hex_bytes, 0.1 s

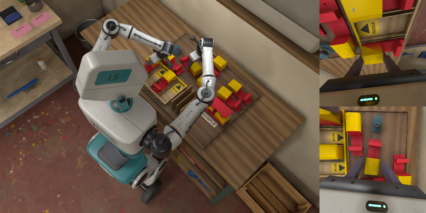R 184 1365 953, -14 97 22, 83 0 55, 69. L -65 1370 984, -33 87 37, -75 0 -67, 68. Base. Camera 1458, -1 90 44, 100 2 0

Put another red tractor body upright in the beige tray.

7E780488780080080076E82B8058508008008008AC800800800
